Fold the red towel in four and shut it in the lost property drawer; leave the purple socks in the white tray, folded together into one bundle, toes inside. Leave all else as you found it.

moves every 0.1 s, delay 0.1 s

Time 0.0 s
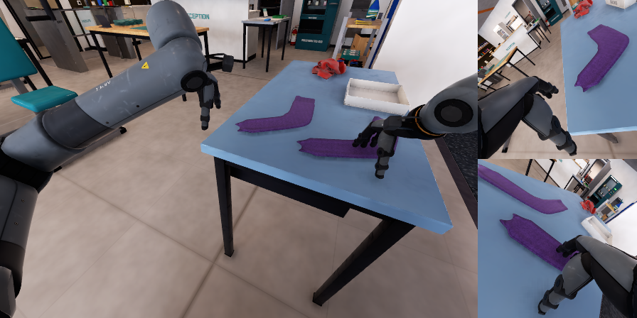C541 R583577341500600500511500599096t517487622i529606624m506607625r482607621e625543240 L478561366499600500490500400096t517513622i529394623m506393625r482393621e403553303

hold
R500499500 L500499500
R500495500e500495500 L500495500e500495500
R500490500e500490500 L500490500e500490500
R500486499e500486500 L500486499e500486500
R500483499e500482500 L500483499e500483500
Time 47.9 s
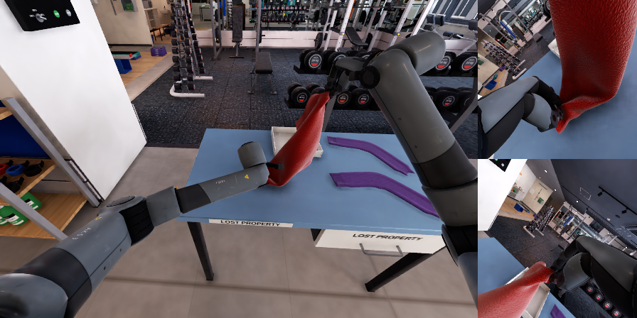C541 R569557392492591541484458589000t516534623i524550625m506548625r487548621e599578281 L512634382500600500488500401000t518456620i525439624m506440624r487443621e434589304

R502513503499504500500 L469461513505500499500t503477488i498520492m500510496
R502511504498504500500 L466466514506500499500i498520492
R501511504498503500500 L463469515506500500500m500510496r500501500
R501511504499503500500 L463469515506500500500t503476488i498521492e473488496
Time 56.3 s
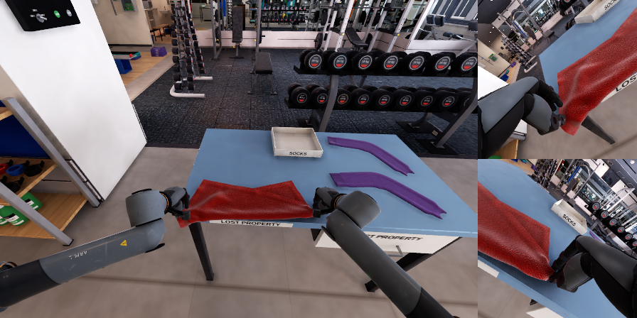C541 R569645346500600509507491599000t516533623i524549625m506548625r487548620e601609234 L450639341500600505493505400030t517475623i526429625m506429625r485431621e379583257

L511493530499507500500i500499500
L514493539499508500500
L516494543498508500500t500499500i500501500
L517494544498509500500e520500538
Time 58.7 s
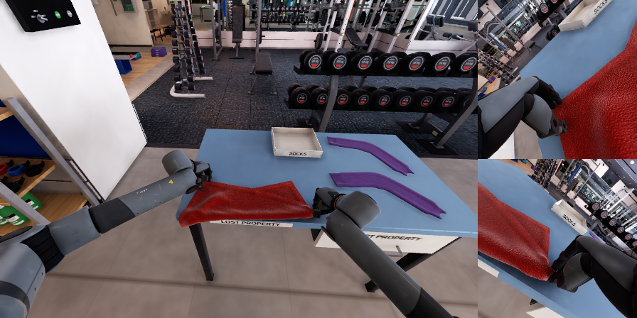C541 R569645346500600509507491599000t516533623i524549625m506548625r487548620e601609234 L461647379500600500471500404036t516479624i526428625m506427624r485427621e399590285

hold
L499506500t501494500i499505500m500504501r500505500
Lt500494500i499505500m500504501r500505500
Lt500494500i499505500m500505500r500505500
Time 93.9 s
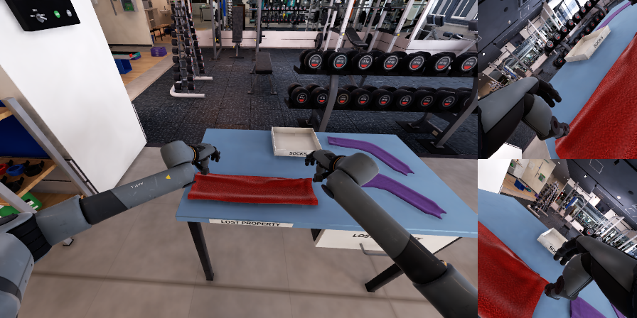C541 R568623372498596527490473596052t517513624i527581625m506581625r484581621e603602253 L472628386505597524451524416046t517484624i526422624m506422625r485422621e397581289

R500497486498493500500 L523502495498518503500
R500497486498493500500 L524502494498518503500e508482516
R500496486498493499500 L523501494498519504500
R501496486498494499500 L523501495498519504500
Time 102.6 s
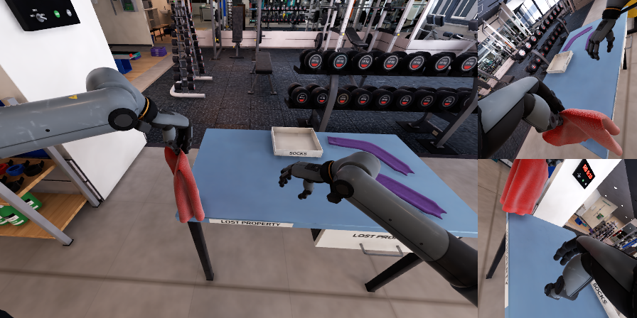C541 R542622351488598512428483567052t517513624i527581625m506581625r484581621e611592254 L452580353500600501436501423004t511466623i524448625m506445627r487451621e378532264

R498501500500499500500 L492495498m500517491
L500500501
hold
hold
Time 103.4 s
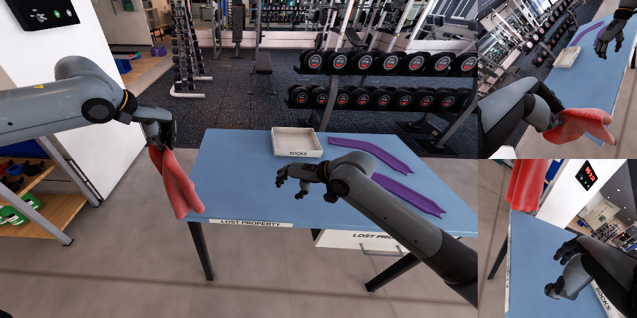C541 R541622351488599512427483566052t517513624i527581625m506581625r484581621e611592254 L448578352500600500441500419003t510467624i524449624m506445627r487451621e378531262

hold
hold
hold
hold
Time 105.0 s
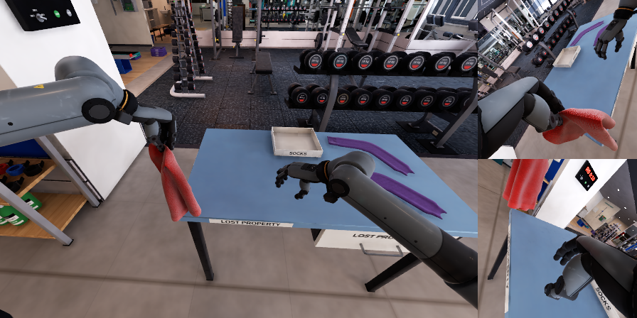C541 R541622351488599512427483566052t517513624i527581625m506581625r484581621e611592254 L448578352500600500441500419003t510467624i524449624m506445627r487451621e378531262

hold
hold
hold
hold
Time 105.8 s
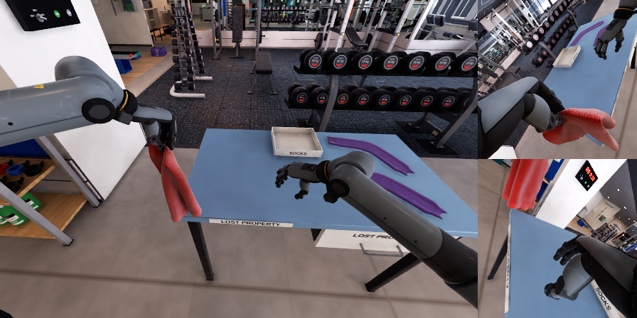C541 R541622351488599512427483566052t517513624i527581625m506581625r484581621e611592254 L448578352500600500441500419003t510467624i524449624m506445627r487451621e378531262

hold
hold
hold
hold
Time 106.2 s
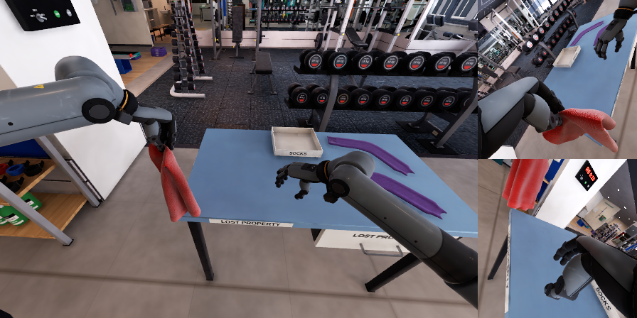C541 R541622351488599512427483566052t517513624i527581625m506581625r484581621e611592254 L448578352500600500441500419003t510467624i524449624m506445627r487451621e378531262

hold
hold
hold
hold
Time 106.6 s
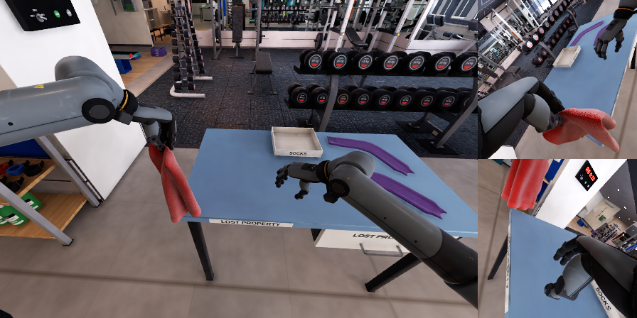C541 R541622351488599512427483566052t517513624i527581625m506581625r484581621e611592254 L448578352500600500441500419003t510467624i524449624m506445627r487451621e378531262

hold
hold
hold
hold
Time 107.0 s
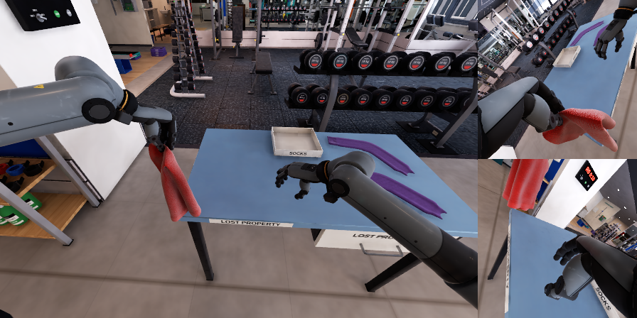C541 R541622351488599512427483566052t517513624i527581625m506581625r484581621e611592254 L448578352500600500441500419003t510467624i524449624m506445627r487451621e378531262

hold
hold
hold
hold
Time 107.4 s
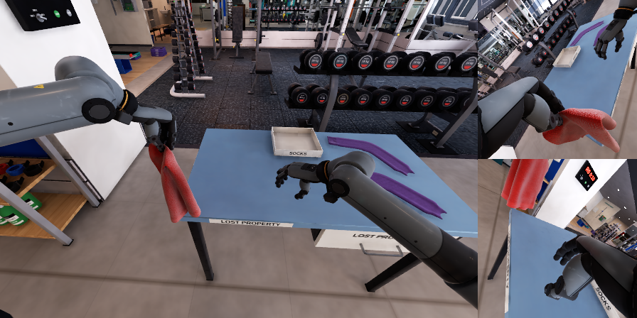C541 R541622351488599512427483566052t517513624i527581625m506581625r484581621e611592254 L448578352500600500441500419003t510467624i524449624m506445627r487451621e378531262

hold
hold
hold
hold
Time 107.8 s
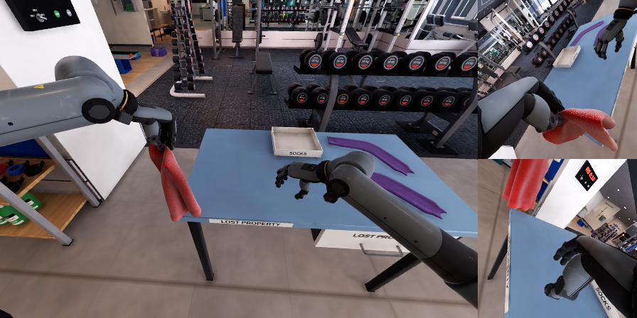C541 R541622351488599512427483566052t517513624i527581625m506581625r484581621e611592254 L448578352500600500441500419003t510467624i524449624m506445627r487451621e378531262

hold
hold
hold
hold
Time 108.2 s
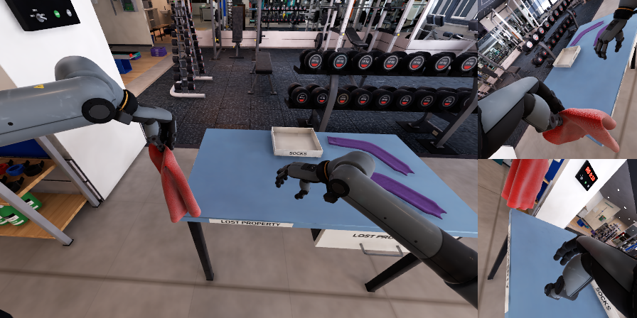C541 R541622351488599512427483566052t517513624i527581625m506581625r484581621e611592254 L448578352500600500441500419003t510467624i524449624m506445627r487451621e378531262

hold
hold
hold
hold
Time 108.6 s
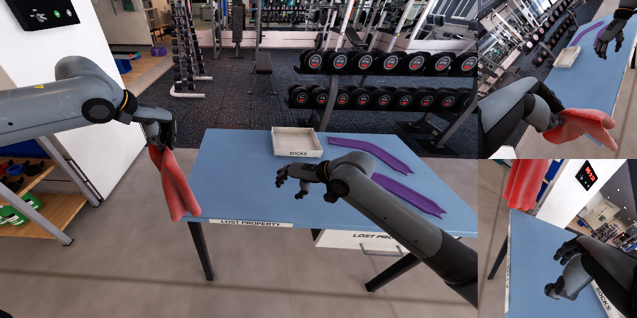C541 R541622351488599512427483566052t517513624i527581625m506581625r484581621e611592254 L448578352500600500441500419003t510467624i524449624m506445627r487451621e378531262

hold
hold
hold
B500500499
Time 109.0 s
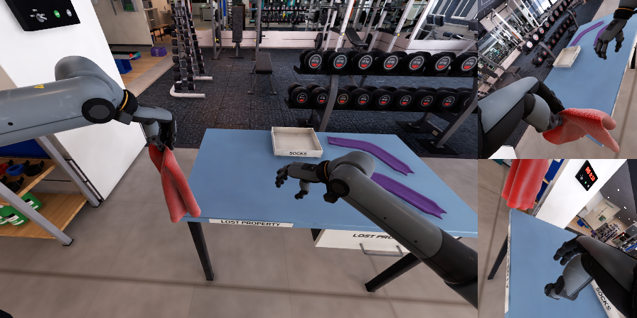C541 R541622351488599512427483566052t517513624i527581625m506581625r484581621e611592254 L448578352500600500441500419003t510467624i524449624m506445627r487451621e378531262

B502500493
B505500483
B508500471
R502501501 B511500461
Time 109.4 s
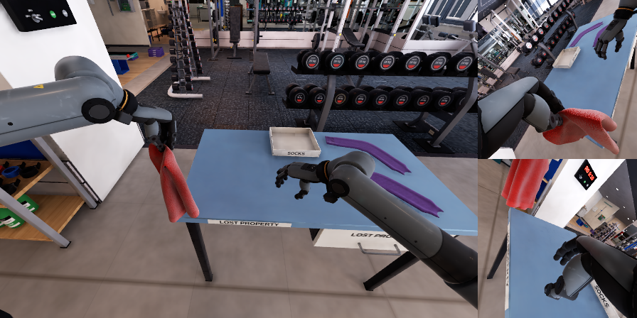C541 R541622351488599512427483566052t517513624i527581625m506581625r484581621e612592254 L448577352500600500441500419003t510467624i524449624m506445627r487451621e379531265

L503500501 B513499452
B516499444
R501500500 B518499437
B520499432
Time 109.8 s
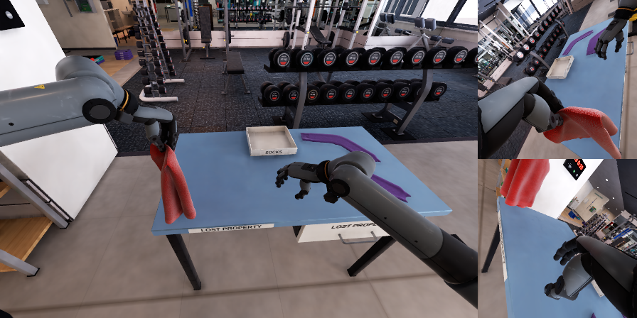C541 R541622351488599512427483566052t517513624i527581625m506581625r484581621e612592253 L448578352500600500441500419004t511467624i524448625m506445627r487452621e379531267

R501500500 L501500501 B521498426
L501500501500501500500 B522498422
B522498421
B523498421
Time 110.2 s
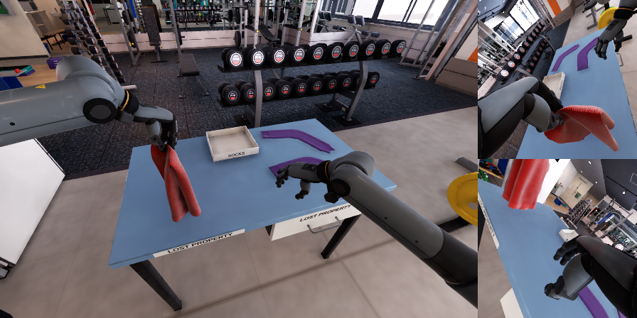C541 R542622351488599512427483566052t517513624i527581625m506581625r484581621e612592252 L448578352500600500440500420004t512467624i524448625m506445627r487452621e379531267

B523498421
B522498423
B521498428
B520498432
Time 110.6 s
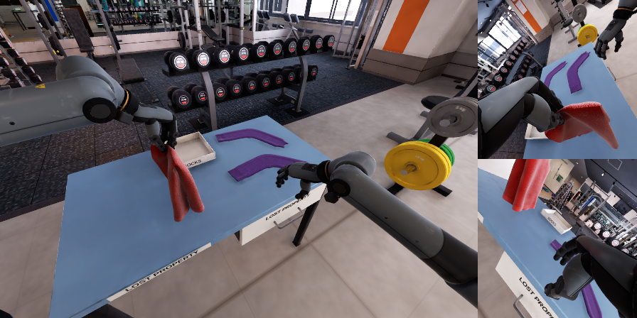C541 R541622350487599512427483566052t517513624i527581625m506581625r484581621e612592252 L448578352500600500440500420004t513466624i524447625m506445627r487453621e379531267

B518499439
B515499446
Lt508461481 B513499453
R499499499 L499499498 B511499461
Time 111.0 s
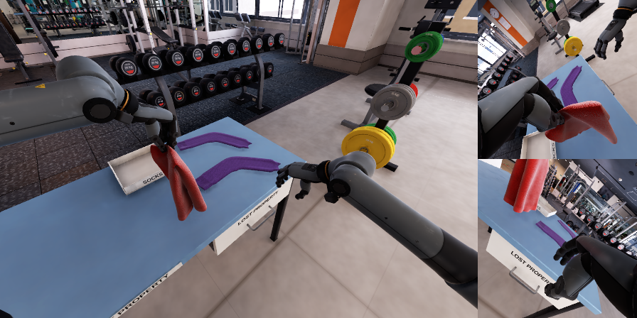C541 R541622350487599512427483566052t517513624i527581625m506581625r484581621e611592254 L448578352500600500440499420004t514466624i524447625m506445627r487453621e377531262

B508499472
R499500500 B505499483
R498499500 L498499498 B502499492
R498499499
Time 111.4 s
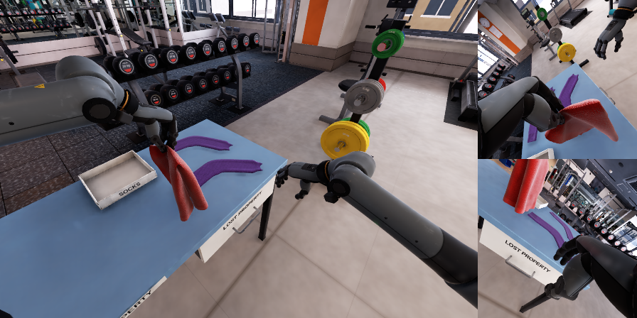C541 R541623351487599512427483566052t517513624i527581625m506581625r484581621e610592254 L448578351500600500440499420004t515466624i524447625m506445627r487453621e377531262

hold
L500500500
hold
hold
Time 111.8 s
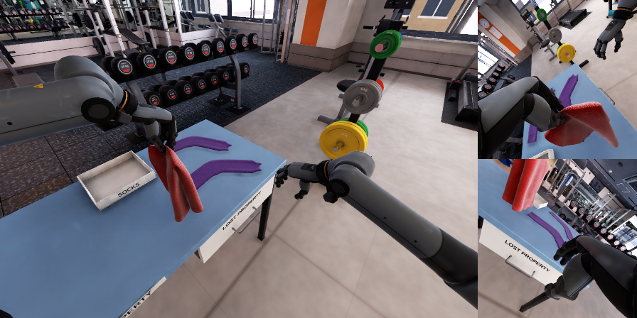C541 R541622351488599512427483566052t517513624i527581625m506581625r484581621e611592254 L448578352500600500440500420004t515466624i524447625m506445627r487453621e378531262

hold
hold
B500500500
hold
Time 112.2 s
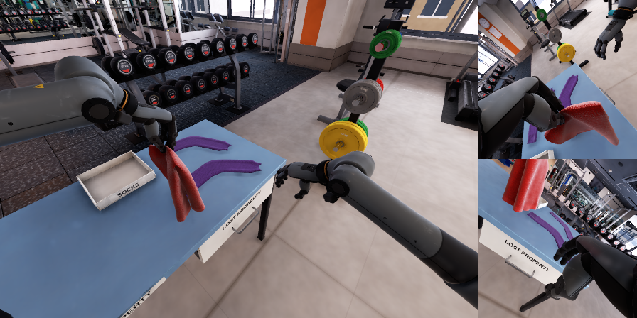C541 R541622351488599512427483566052t517513624i527581625m506581625r484581621e611592254 L448578352500600500440500420004t515466624i524447625m506445627r487453621e378531262

hold
hold
hold
hold
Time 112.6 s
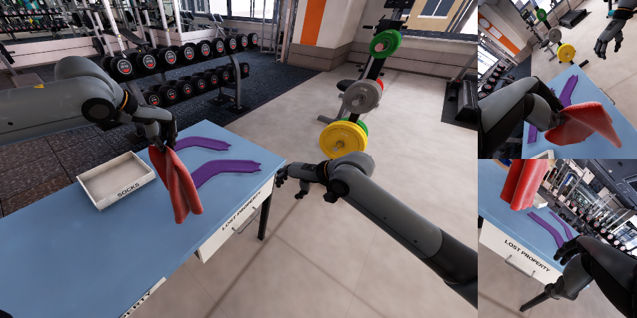C541 R541622351488599512427483566052t517513624i527581625m506581625r484581621e611592254 L448578352500600500440500420004t515466624i524447625m506445627r487453621e378531262

hold
hold
hold
hold
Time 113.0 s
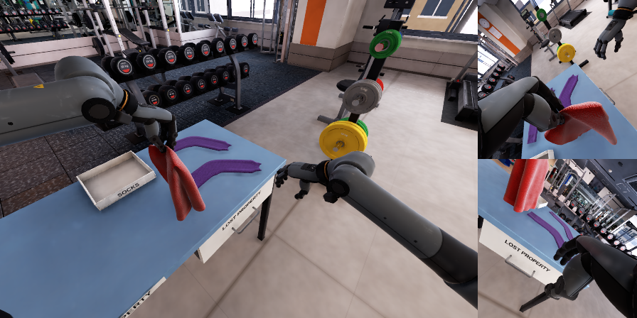C541 R541622351488599512427483566052t517513624i527581625m506581625r484581621e611592254 L448578352500600500440500420004t515466624i524447625m506445627r487453621e378531262

hold
hold
hold
hold
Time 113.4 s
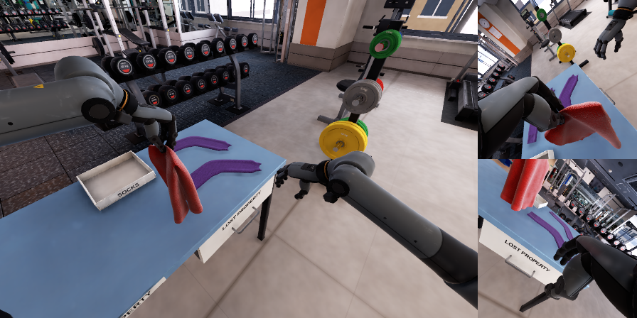C541 R541622351488599512427483566052t517513624i527581625m506581625r484581621e611592254 L448578352500600500440500420004t515466624i524447625m506445627r487453621e378531262

hold
hold
hold
hold
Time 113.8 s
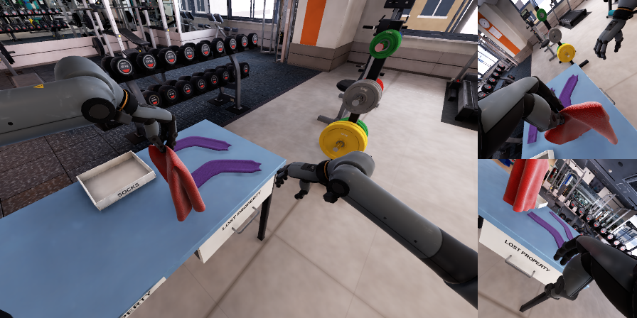C541 R541622351488599512427483566052t517513624i527581625m506581625r484581621e611592254 L448578352500600500440500420004t515466624i524447625m506445627r487453621e378531262

hold
hold
hold
hold
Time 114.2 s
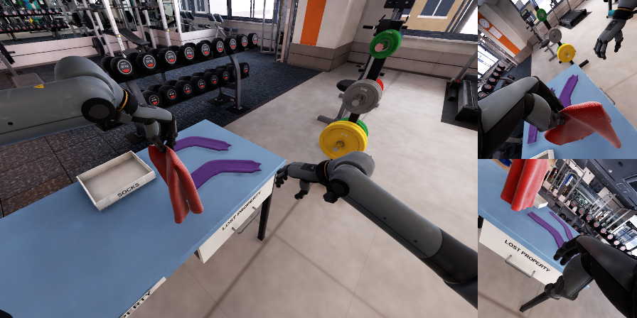C541 R541622351488599512427483566052t517513624i527581625m506581625r484581621e611592254 L448578352500600500440500420004t515466624i524447625m506445627r487453621e378531262

hold
hold
hold
hold
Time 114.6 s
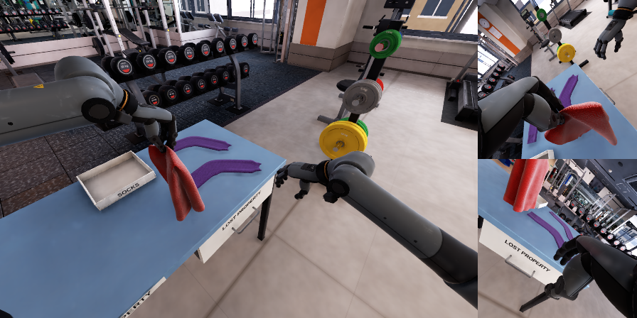C541 R541622351488599512427483566052t517513624i527581625m506581625r484581621e611592254 L448578352500600500440500420004t515466624i524447625m506445627r487453621e378531262

hold
hold
hold
hold
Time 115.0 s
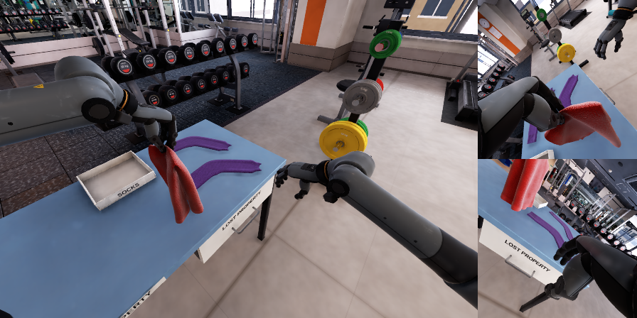C541 R541622351488599512427483566052t517513624i527581625m506581625r484581621e611592254 L448578352500600500440500420004t515466624i524447625m506445627r487453621e378531262

hold
hold
hold
hold
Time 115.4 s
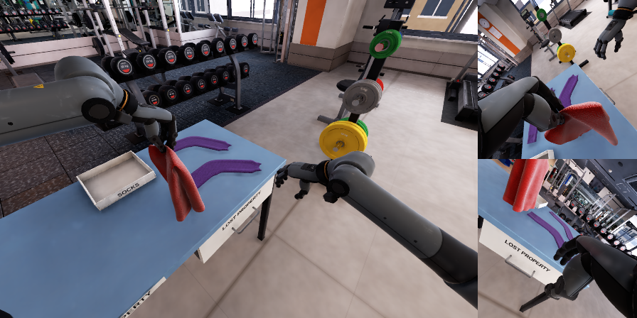C541 R541622351488599512427483566052t517513624i527581625m506581625r484581621e611592254 L448578352500600500440500420004t515466624i524447625m506445627r487453621e378531262

hold
hold
hold
hold
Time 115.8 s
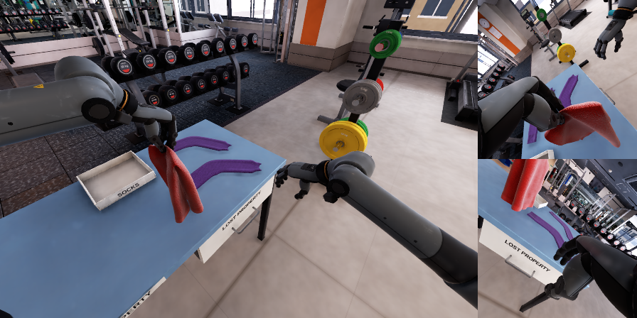C541 R541622351488599512427483566052t517513624i527581625m506581625r484581621e611592254 L448578352500600500440500420004t515466624i524447625m506445627r487453621e378531262

hold
hold
hold
hold
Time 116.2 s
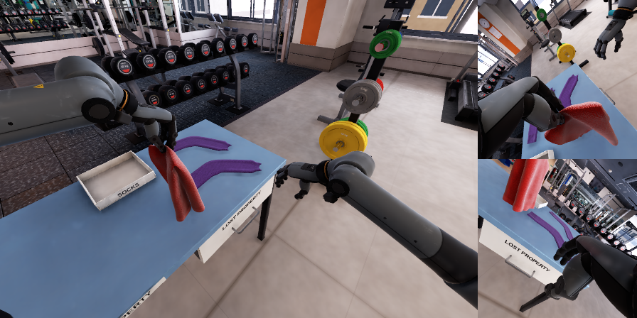C541 R541622351488599512427483566052t517513624i527581625m506581625r484581621e611592254 L448578352500600500440500420004t515466624i524447625m506445627r487453621e378531262

hold
hold
hold
hold
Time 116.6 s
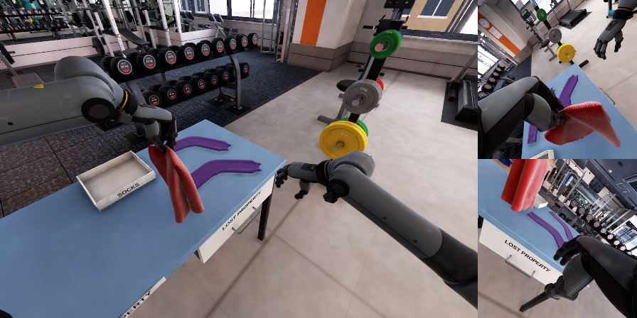C541 R541622351488599512427483566052t517513624i527581625m506581625r484581621e611592254 L448578352500600500440500420004t515466624i524447625m506445627r487453621e378531262

hold
hold
hold
hold
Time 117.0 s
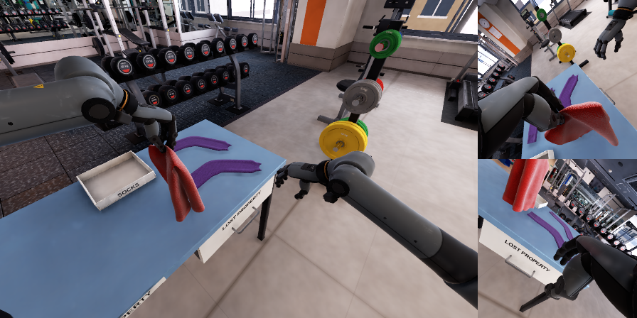C541 R541622351488599512427483566052t517513624i527581625m506581625r484581621e611592254 L448578352500600500440500420004t515466624i524447625m506445627r487453621e378531262

hold
hold
hold
hold
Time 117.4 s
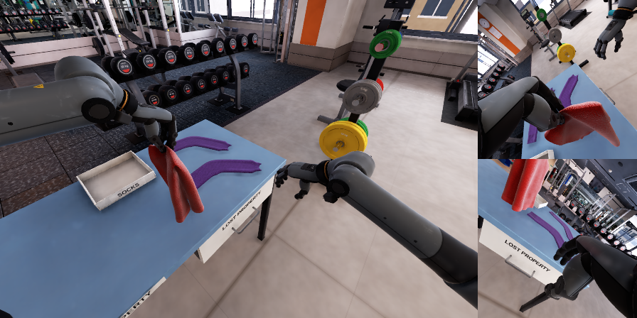C541 R541622351488599512427483566052t517513624i527581625m506581625r484581621e611592254 L448578352500600500440500420004t515466624i524447625m506445627r487453621e378531262

hold
hold
hold
hold
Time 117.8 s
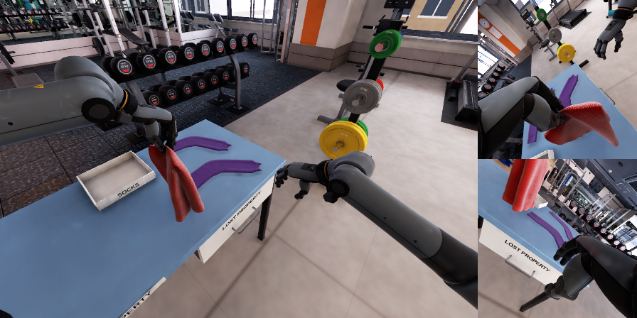C541 R541622351488599512427483566052t517513624i527581625m506581625r484581621e611592254 L448578352500600500440500420004t515466624i524447625m506445627r487453621e378531262

hold
hold
hold
hold
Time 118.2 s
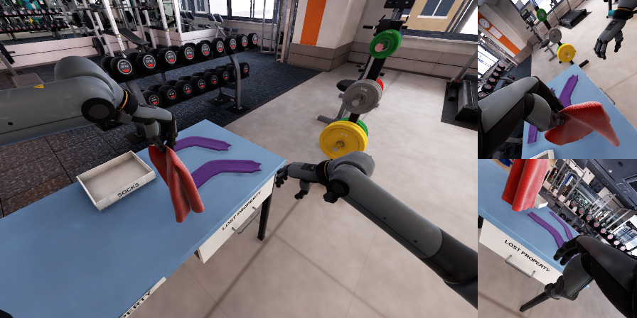C541 R541622351488599512427483566052t517513624i527581625m506581625r484581621e611592254 L448578352500600500440500420004t515466624i524447625m506445627r487453621e378531262

hold
hold
hold
hold
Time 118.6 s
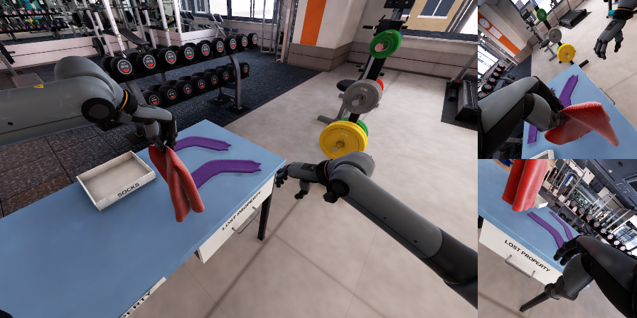C541 R541622351488599512427483566052t517513624i527581625m506581625r484581621e611592254 L448578352500600500440500420004t515466624i524447625m506445627r487453621e378531262

hold
hold
R488517498502499503500
R475533496504497505500
R470540495505496506500
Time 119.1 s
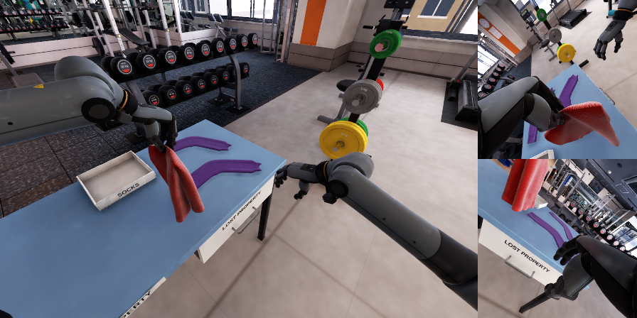C541 R539625351486598513427481565052t517513624i527581625m506581625r484581621e610594254 L448578352500600500440500420004t515466624i524447625m506445627r487453621e378531262

R471540495505496506500
R471540495505497506500
R471540495505497506500
R472541495505497506500
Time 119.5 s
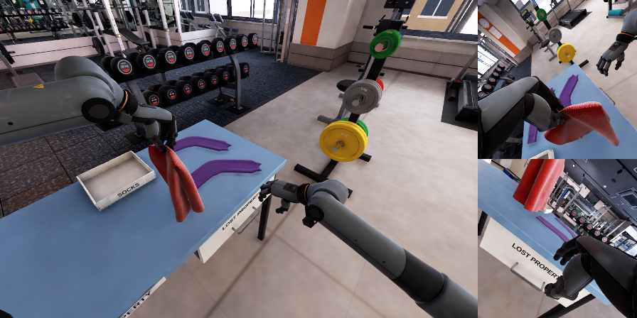C541 R524645348475595519425469559052t517513624i527581625m506581625r484581621e600606250 L448578352500600500440500420004t515466624i524447625m506445627r487453621e378531262

R474541496505497507500
R480543496507498509500
R488544496508500511500
R496540497508502510500e491508497
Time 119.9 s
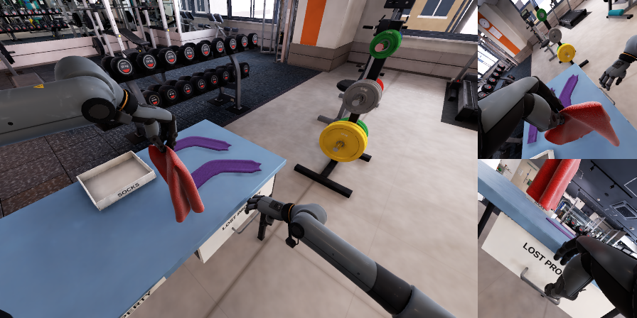C541 R514663347463589526428455552052t517513624i527581625m506581625r484581621e595610250 L448578352500600500440500420004t515466624i524447625m506445627r487453621e378531262

R502534500508502509500e477519488
R502529500507502508500e465526482
R500516499504501505500
hold
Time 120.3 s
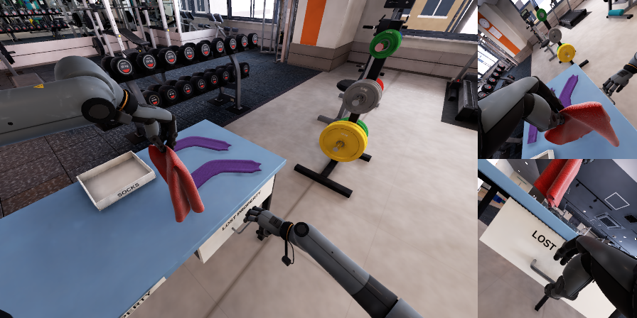C541 R513677346453580536437441550052t517513624i527581625m506581625r484581621e584618244 L448578352500600500440500420004t515466624i524447625m506445627r487453621e378531262

hold
hold
hold
hold
